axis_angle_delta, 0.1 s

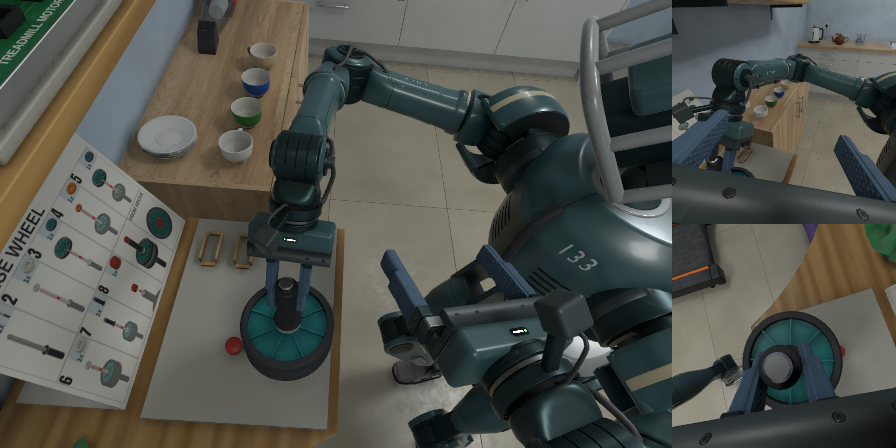R 492 -14 1076, 18 46 -87, 93 -36 1, 31. L 341 71 1266, 6 -97 -22, -97 -1 -24, 110. Base. Camera 527 253 1625, -20 -56 -80, -97 24 7

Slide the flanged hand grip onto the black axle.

right position: 0.0 0.0 -0.1; rotation: -0.13 0.99 0.10 0.1; gripper: 4.5
base: 0.0 0.0 0.0
